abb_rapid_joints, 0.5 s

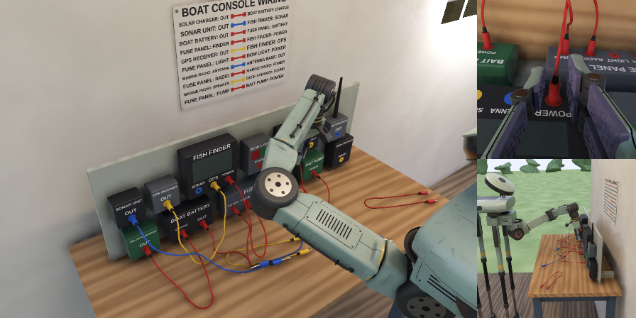R joints -33 107 72 94 -98 -102 -66, 748 -136 194, 19 1 -98, -5 100 0, 23. Torso joints 611. Base. Camera 52 596 853, 67 -48 -56, -58 -82 1
MoveAbsJ [-33.5,106.8,71.7,93.7,-98.1,-101.9,-66.2], vmax, fine, tool0;
g_MoveTo 22.6;
Set_torso [610.6];
Set_base [0.0,0.0,0.0];

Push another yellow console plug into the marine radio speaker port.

MoveAbsJ [-40.8,108.5,61.3,105.4,-106.7,-105.5,-57.8], vmax, fine, tool0;
Set_base [-0.1,0.1,0.0];
